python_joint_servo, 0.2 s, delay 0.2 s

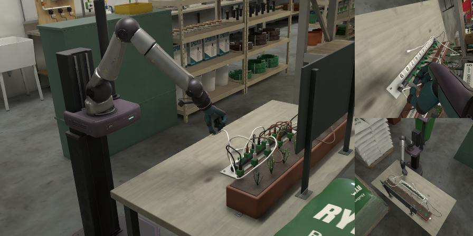R joints -6 38 20 100 14 19 -97, 546 232 165, 42 -21 -88, -6 97 -25, 1, tips 19 35 106, 18 57 107, 7 45 63, -10 43 56, -22 42 51. Torso joints 735. Base. Camera 1402 -945 845, -63 68 -38, 75 66 -6
arm.servo_j([-0.107, 0.655, 0.357, 1.743, 0.251, 0.326, -1.694])
arm.gripper.move(0.001)
arm.move_thumb(0.019, 0.035, 0.106)
arm.move_index(0.018, 0.057, 0.107)
arm.move_middle(0.007, 0.045, 0.063)
arm.move_ring(-0.010, 0.043, 0.056)
arm.move_little(-0.022, 0.042, 0.051)
torso.move(0.735)
base.move(0.000, 0.000, 0.000)

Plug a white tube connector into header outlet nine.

arm.servo_j([0.044, 0.773, 0.619, 1.788, 0.143, -0.072, -1.884])
arm.gripper.move(0.000)
arm.move_thumb(0.019, 0.044, 0.102)
arm.move_index(0.020, 0.049, 0.102)
arm.move_ring(-0.010, 0.043, 0.055)
